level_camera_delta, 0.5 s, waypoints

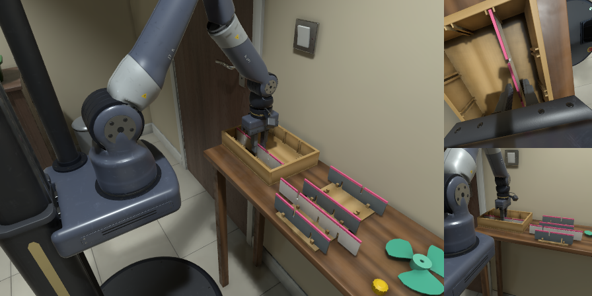R 106 544 797, 0 100 0, -86 0 -50, 24. Base. Camera 590, -2 56 83, 100 3 0

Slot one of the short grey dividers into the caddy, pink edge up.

R523448482 B500500500
